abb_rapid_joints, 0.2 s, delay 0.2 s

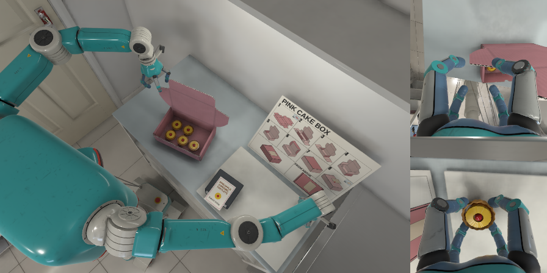R joints 41 67 -40 29 80 -73 -158, 419 -743 892, 4 -10 -99, -57 82 -10, 46, tips 0 -30 122, 29 0 122, 0 29 122, -30 0 122. L joints 97 25 -80 64 -76 83 18, 532 24 1089, 0 -11 -99, 77 -63 7, 61, tips 0 37 123, 37 0 123, 0 -37 123, -37 0 123. Torso joints 523. Base. Camera 115 -464 1886, 36 22 -91, 53 -85 0
T_ROB_R: MoveAbsJ [41.3,67.0,-40.2,29.3,79.7,-72.8,-157.8], vmax, fine, tool0;
T_ROB_R: g_MoveTo 46.1;
T_ROB_R: Set_thumb [0.0,-30.4,122.3];
T_ROB_R: Set_index [29.3,0.0,122.3];
T_ROB_R: Set_middle [0.0,29.1,122.1];
T_ROB_R: Set_ring [-29.7,0.0,122.4];
T_ROB_L: MoveAbsJ [97.3,25.1,-80.3,64.0,-76.1,82.6,18.0], vmax, fine, tool0;
T_ROB_L: g_MoveTo 61.1;
T_ROB_L: Set_thumb [0.0,37.1,122.7];
T_ROB_L: Set_index [37.4,0.0,123.3];
T_ROB_L: Set_middle [0.0,-37.4,123.0];
T_ROB_L: Set_ring [-37.1,0.0,123.3];
Set_torso [522.5];
Set_base [0.0,0.0,0.0];

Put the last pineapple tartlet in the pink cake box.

T_ROB_R: MoveAbsJ [38.1,78.1,-40.8,53.6,83.4,-78.0,-143.1], vmax, fine, tool0;
T_ROB_R: g_MoveTo 31.5;
T_ROB_R: Set_thumb [0.0,-24.3,120.2];
T_ROB_R: Set_index [19.2,0.0,119.3];
T_ROB_R: Set_middle [0.0,19.1,119.3];
T_ROB_R: Set_ring [-19.8,0.0,119.5];
T_ROB_L: MoveAbsJ [97.4,25.1,-80.2,64.0,-76.1,82.7,18.0], vmax, fine, tool0;
T_ROB_L: g_MoveTo 61.2;
T_ROB_L: Set_thumb [0.0,36.9,122.7];
T_ROB_L: Set_index [37.5,0.0,123.3];
T_ROB_L: Set_middle [0.0,-36.6,123.3];
T_ROB_L: Set_ring [-36.7,0.0,123.3];
Set_torso [521.7];
Set_base [-0.1,-0.1,0.0];
